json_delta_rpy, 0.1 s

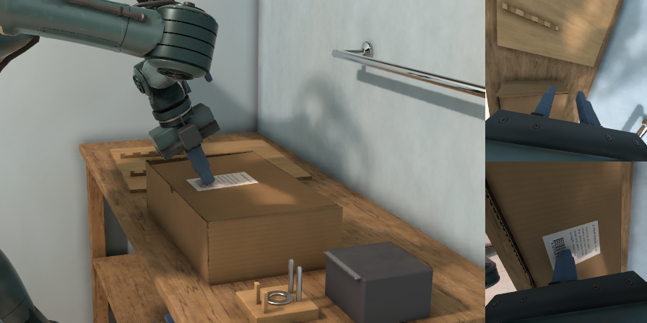R 440 25 114, 43 6 -90, 90 11 43, 0. L 474 296 244, 43 3 -90, 90 7 43, 40. Base. Camera 185 -1273 493, 23 94 -26, 97 -24 0

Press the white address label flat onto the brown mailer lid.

{"right": {"position": {"x": -1.5, "y": -2.4, "z": 8.0}, "grip": 0.36}}
